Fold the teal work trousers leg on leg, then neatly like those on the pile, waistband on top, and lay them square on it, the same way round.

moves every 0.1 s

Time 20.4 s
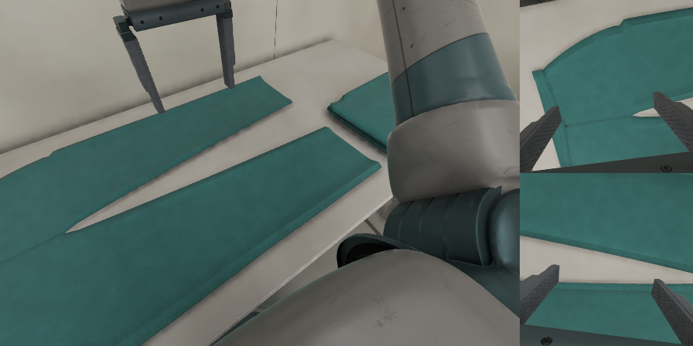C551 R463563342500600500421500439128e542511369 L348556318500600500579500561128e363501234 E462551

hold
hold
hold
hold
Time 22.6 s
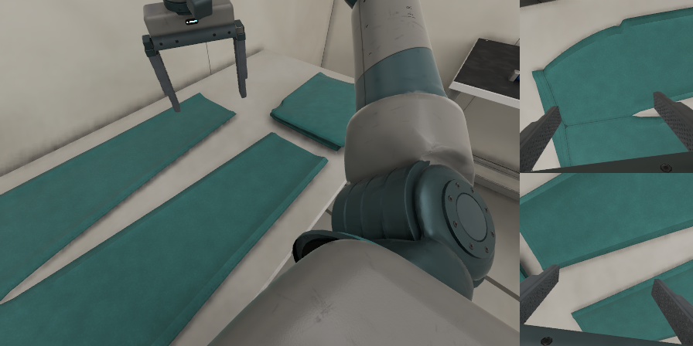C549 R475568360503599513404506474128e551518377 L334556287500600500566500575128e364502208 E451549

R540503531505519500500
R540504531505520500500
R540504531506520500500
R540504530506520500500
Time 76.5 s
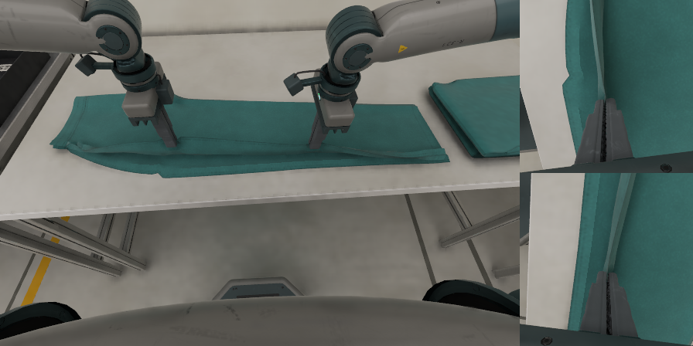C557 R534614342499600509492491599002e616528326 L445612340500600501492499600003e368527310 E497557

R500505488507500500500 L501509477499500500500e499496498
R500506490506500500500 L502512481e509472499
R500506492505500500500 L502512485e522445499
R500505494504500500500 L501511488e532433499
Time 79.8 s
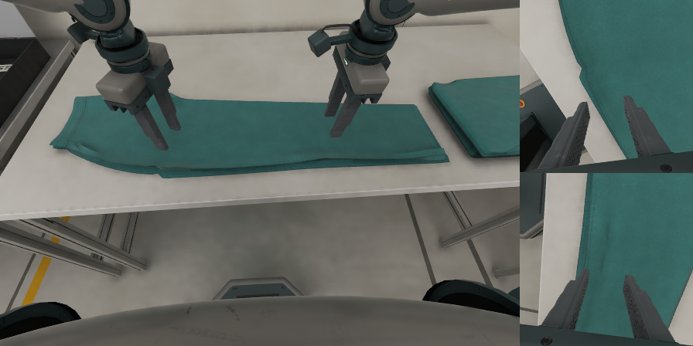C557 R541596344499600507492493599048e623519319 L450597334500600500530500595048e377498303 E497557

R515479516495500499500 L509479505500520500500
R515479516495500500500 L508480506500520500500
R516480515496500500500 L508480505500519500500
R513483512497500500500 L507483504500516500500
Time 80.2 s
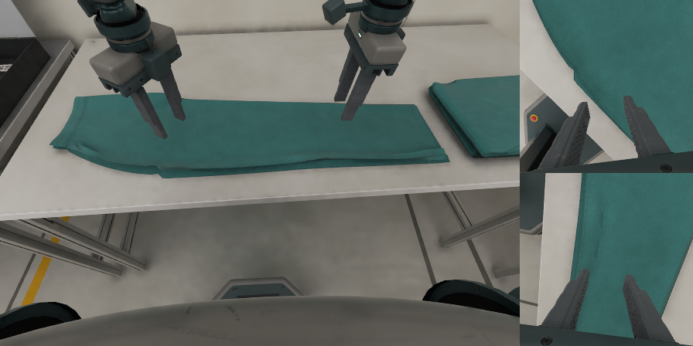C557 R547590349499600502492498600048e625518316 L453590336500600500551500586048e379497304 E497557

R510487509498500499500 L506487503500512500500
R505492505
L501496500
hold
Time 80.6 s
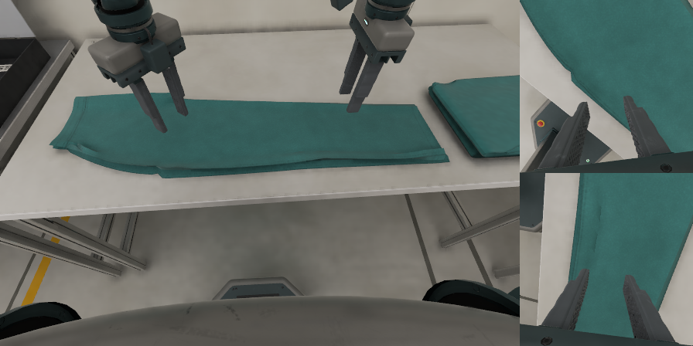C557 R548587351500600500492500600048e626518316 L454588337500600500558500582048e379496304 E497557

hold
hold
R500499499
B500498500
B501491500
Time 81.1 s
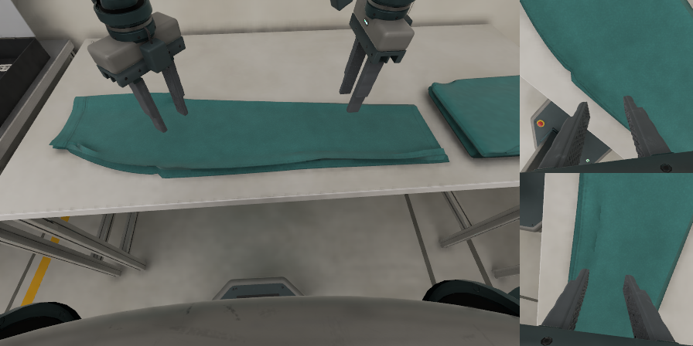C557 R549587351500600500492500600048e626518316 L454588337500600500558500582048e380496304 E497557

B502480500
B504467500
B505456500
B507447500
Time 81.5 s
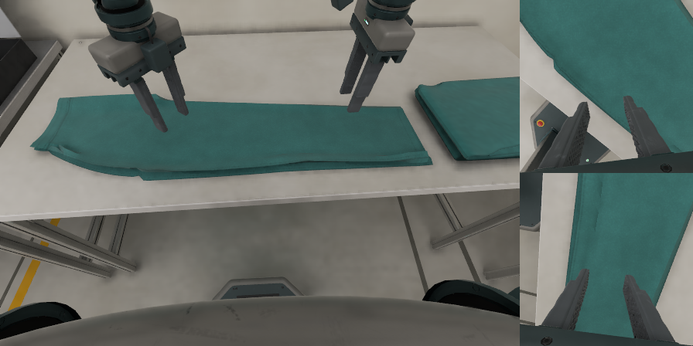C557 R549587352500600500492500600048e624518315 L454588337500600500558500582048e378496304 E497557

B507440500
B508435499
B508432499
B508430500
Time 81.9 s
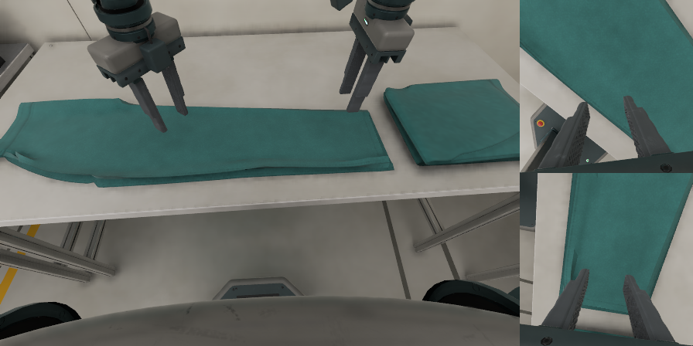C557 R549587351500600500492500600048e622518315 L454588337500600500558500582048e376496303 E497557

B508431500
B508434500
B507440499
B506447500
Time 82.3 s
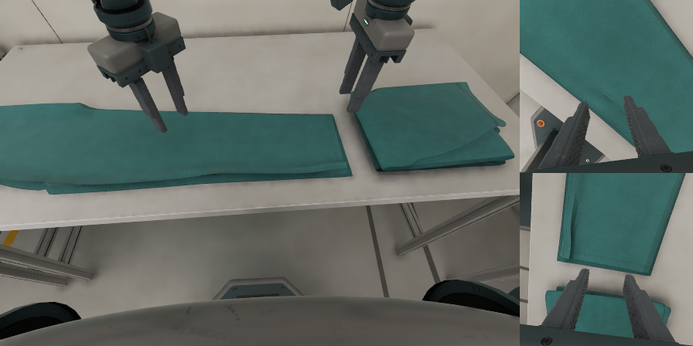C557 R548588351500600500492500600048e622518315 L454588337499600500558501582048e376496303 E497557

B505457500
B504467500
B503478499
hold
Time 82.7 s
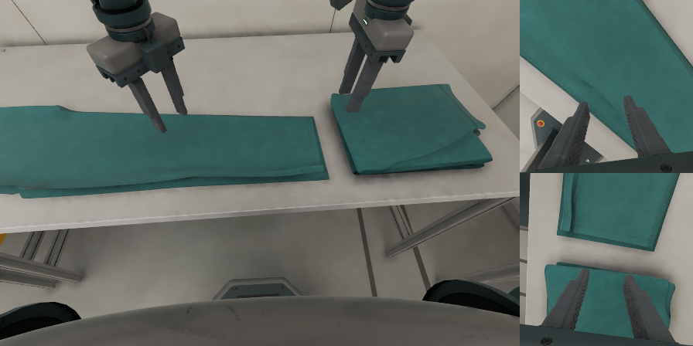C557 R548588351500600500492500600048e624518316 L453588337499600500558500582048e378496304 E497557

hold
hold
hold
hold
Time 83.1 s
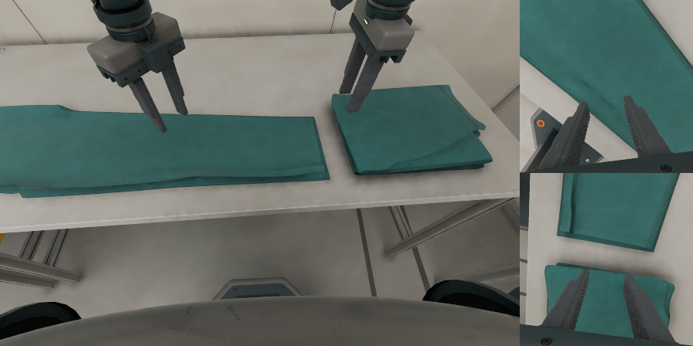C557 R549587351500600500492500600048e626518316 L454588337500600500558500582048e380496304 E497557

hold
hold
hold
hold
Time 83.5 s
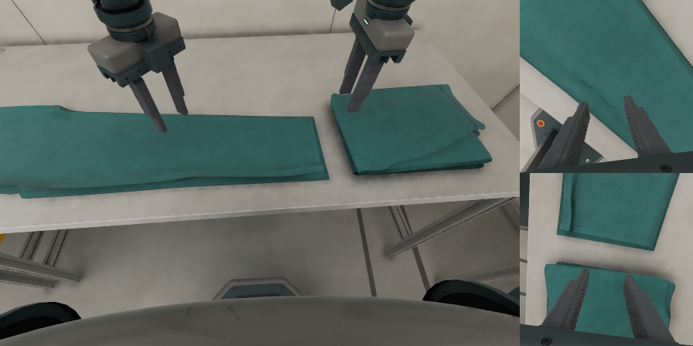C557 R548587351500600500492500600048e626518316 L454588337500600500558500582048e379496304 E497557

R499500499500502500500 L502500499500501500500
R499500500500503500500 L506500498500502500500
R498501501500506500500 L510501498500503500500
R497502502499508500500 L514502497500504501500
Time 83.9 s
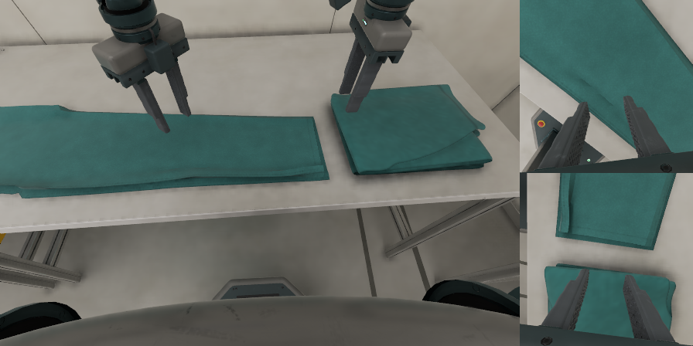C557 R548588352500600500496500600048e625518316 L456588337500600500559500580048e381496305 E497557

R496503503499510500500 L518503497500506501500
R495504504499512500500 L522504496501508501500
R494505504499515500500 L526505496501509501500
R494506505499517500500 L530506495501510501500
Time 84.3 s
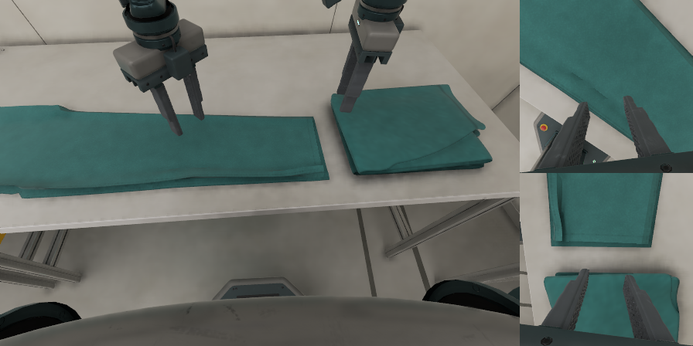C557 R546589353500600499511501599048e624518318 L463590336498600500566501575048e387496309 E497557

R493506505498519500500 L533506495500510501500
R493507506498520500500 L534506495500511501500e535499519
R492507506498520500500 L534507495500511501500
R492506506499520500500 L534507495500512501500
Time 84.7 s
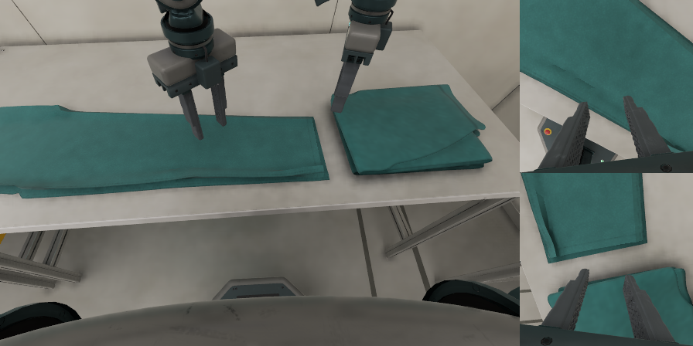C557 R544592356499600496533504594048e621518320 L474592335496600501575502566048e398495315 E497557

R492506505499520500500e491499506 L535507494500512501500
R492506506499520500500e491499506 L535506495501512501500
R492506506499520500500e491499506 L535506495501511501500
R492506506499520500500 L534506495501511501500
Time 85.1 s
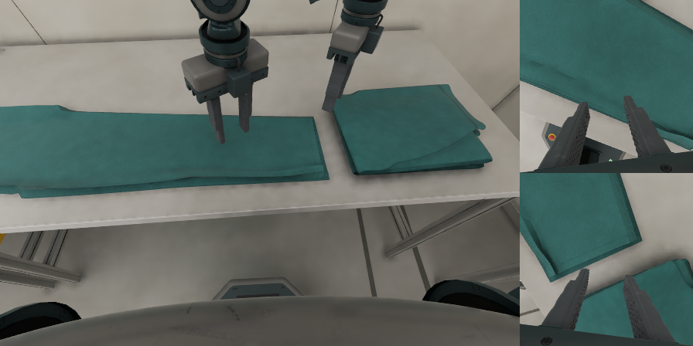C557 R542594358498600495554505584048e618518322 L486594333495600502583503555048e410495320 E497557

R492507506498520500500 L534507495500511501500
R492507506498520501500 L534507495500511501500
R492506506498520501500 L534507495500511501500
R492506506499520500500 L534506495501512501500
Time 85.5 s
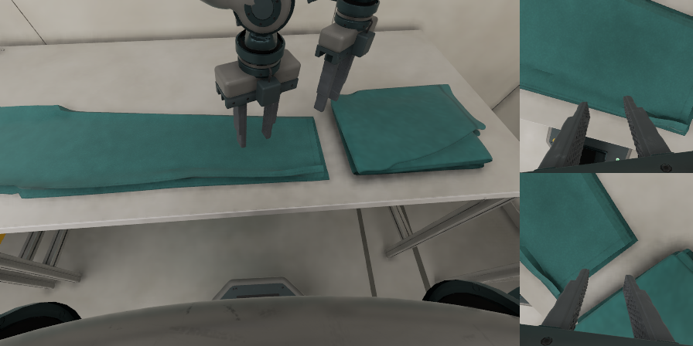C557 R539597360496600493572508569048e616519324 L498597332493600502589505544048e422497324 E497557

R492506506499520500500 L535506494501512501500e539505508
R491507506499520500500 L534507494501512501500
R491507506498520500500 L534507495501511501500
R491507506498520500500 L534507495500511501500
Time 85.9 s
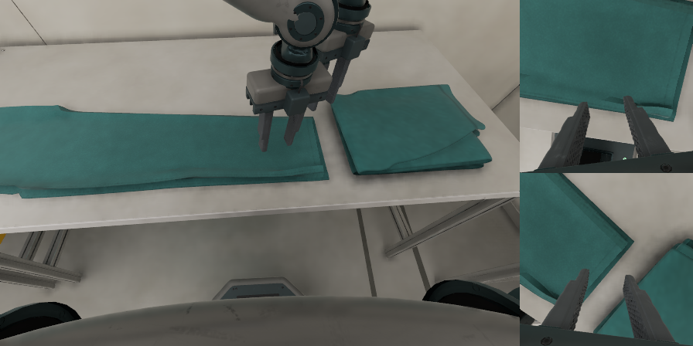C557 R537600363495600492586509551048e613520326 L509600330492600504595506532048e435498327 E497557

R491506507498520500500 L534506496500511501500
R492506507499520500500 L534506495500511501500
R492505507499519500500e492501505 L534506495501511501500
R492506506499519500500e491500505 L533506495501511501500
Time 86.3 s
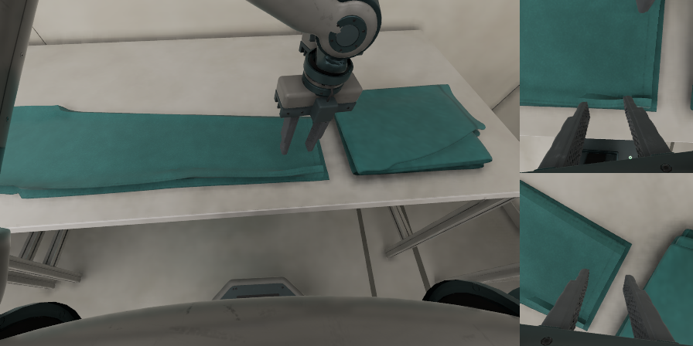C557 R534602365493599491595509530048e611520327 L521602329491599505598508520048e447502328 E497557

R492505505499517500500 L530506496501510501500
R493505505499516500500 L526505496501509501500
R494503504499513500500 L522504497501508501500
R495503503499511500500 L518503496500507500500
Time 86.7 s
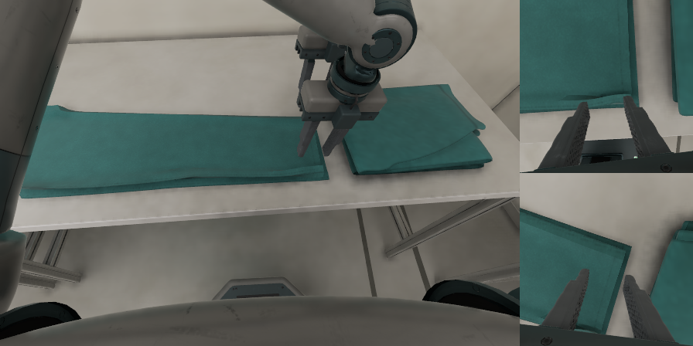C557 R532604367491599491599510512048e608520328 L530604328490599507599510509048e457504328 E497557

R496502502500508500500 L514502497500505500500e515504499
R496502501500506500500 L510501498500504500500
R497500500500504500500 L506500499
hold
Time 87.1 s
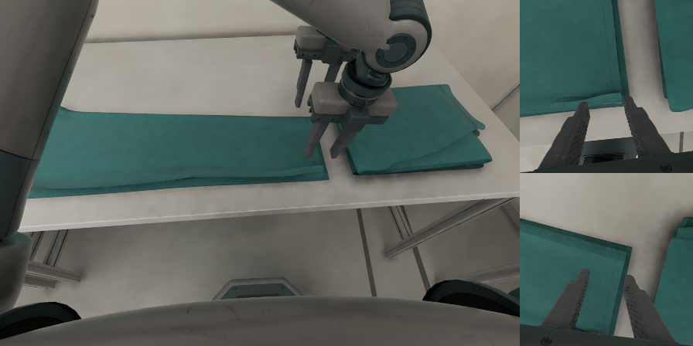C557 R531605368491599491599510506048e608520329 L533604328490599507599510505048e461505328 E497557

R499499499
hold
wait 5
R500501500 L500502502
R502504501 L502505505
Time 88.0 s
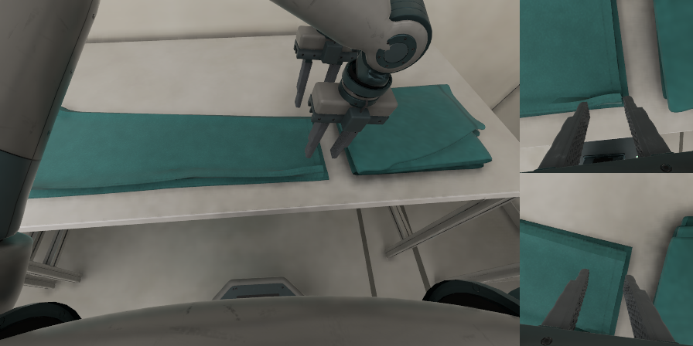C557 R531605368491599491599510505048e608520329 L533605328490599507599510505048e462505328 E497557

R505510502500500499500 L505510510
R507514503500500499503 L507513513500500499503
R507517504 L507516513
R506518504501500499500 L505517512501500498500
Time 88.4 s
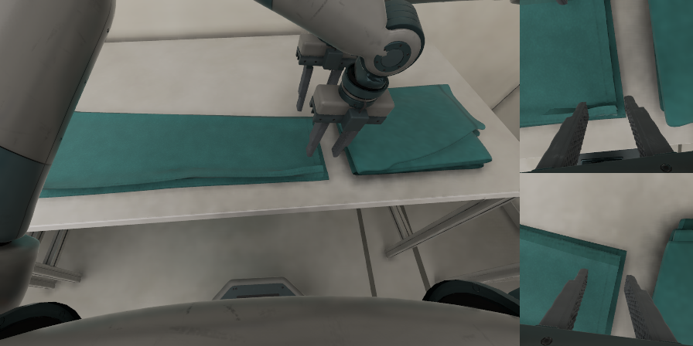C557 R534610369491599491599509505051e608523329 L536609332490599507599509505051e463510329 E497557

R504518502 L503518508
R502519500500500499500 L502519505
R501519499500500499500 L501520502
R500519500 L500520500
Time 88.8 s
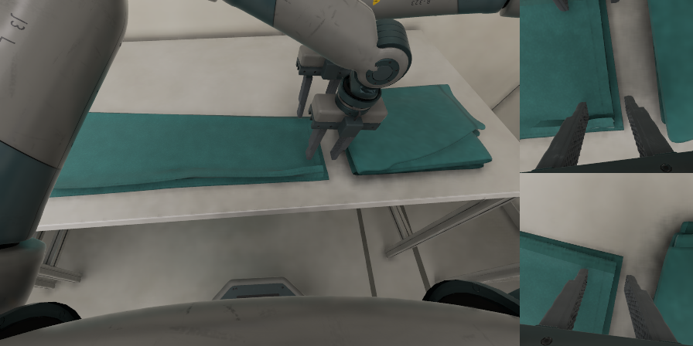C557 R535616370492599491600508505051e608526330 L537616335491599508600508505051e464514330 E497557

R500516499 L499518499
R499512499 L499513499
R499506499 L499507499
hold
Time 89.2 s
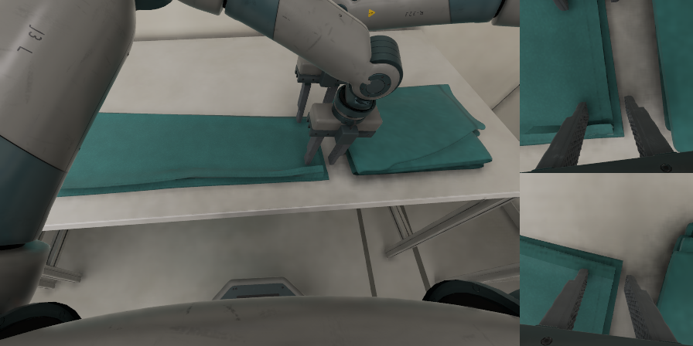C557 R535620370493599491600508505051e608529331 L537621334491599508600508505051e465517331 E497557

R499500499
L499500499
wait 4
R499500499 L499500499
R499501499 L499501499
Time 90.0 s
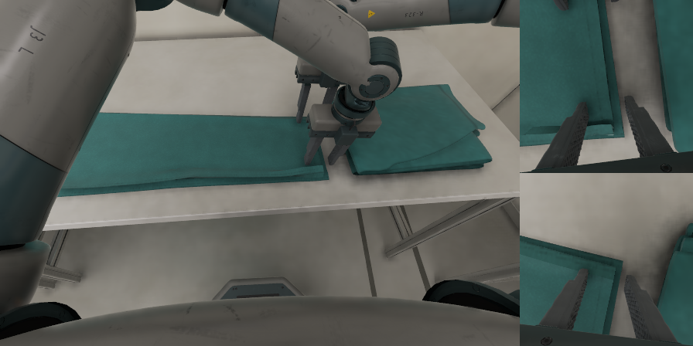C557 R535621370492599491600508505051e608529331 L536621334491599508600508505051e465518331 E497557

R499503499 L499502499
R499503499 L499502499
R499503498 L499502499
R499503498 L499502500
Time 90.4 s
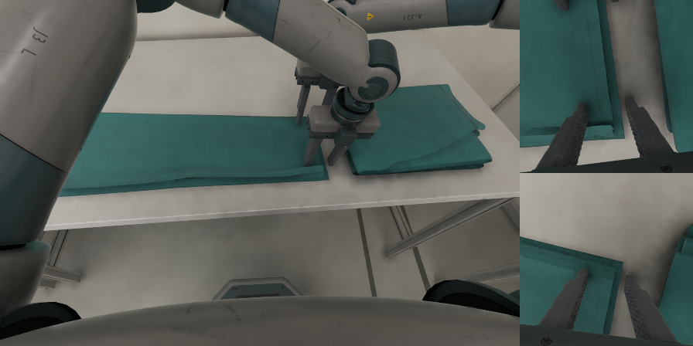C557 R535622370493599491600508505051e608530331 L536622334491599508600508505051e465518332 E497557

R499503498 L499503500
R499503499 L499503500
R499503499 L499503499
R499503499 L499502499
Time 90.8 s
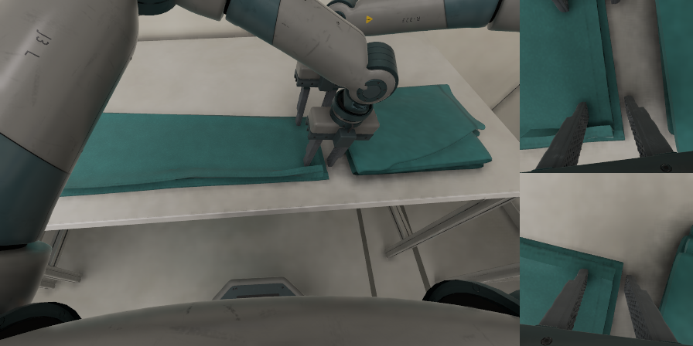C557 R535623370493599492600508505051e608530332 L536623335492599508600508505051e465519332 E497557

L499503499
hold
R499502499
hold
L499502499
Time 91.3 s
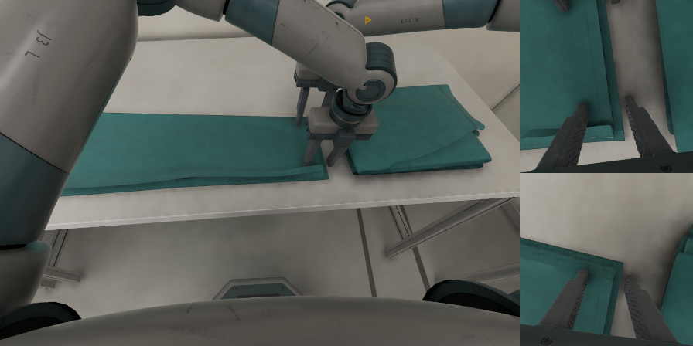C557 R535623370493599492600507505051e608530332 L537623335492599508600508505051e465519332 E497557

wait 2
R498502499500500501494 L498502499500500500494
R497502499 L497502499
R496501499500500501487 L495501499500500500494
R494501499 L494501499500500501500
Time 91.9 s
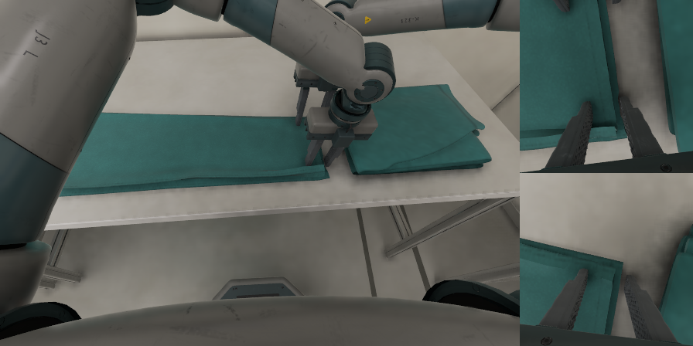C557 R534623370493599492600507505038e607530332 L536623335492599508600507505039e464519332 E497557

R494501498499500501494 L494501499500500501493
R493501498500500502500 L494502499500500502500
R494501498500500502492 L495501499500500502493
R494501499500500502500 L495501499
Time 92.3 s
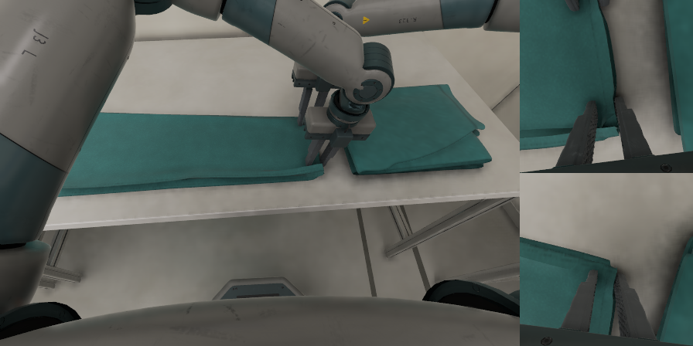C557 R532623370492599492599509505025e607531332 L535623335490599507599509505026e464519332 E497557

R496500499500500502494 L495501498500500501493
R495501499500500502500 L494501498500500502500
R495501499500500502493 L494502498500500502493
R495501499500500502500 L495501498
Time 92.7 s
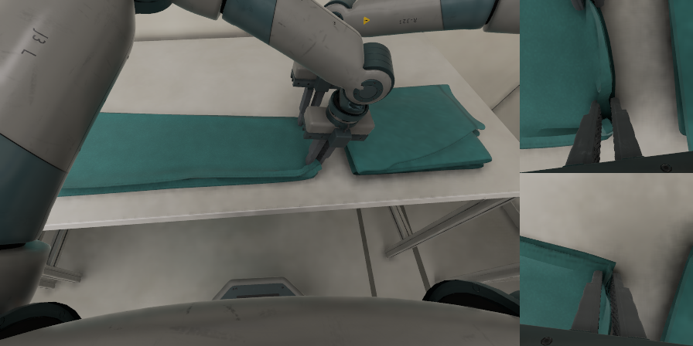C557 R531623369489599492599511505013e607531332 L533623335488599508599511505014e465519332 E497557

R496501499500500502495 L495501499500500502495
R496501499500500502500 L495501499
L496501498499500502494
L497502498499500501494
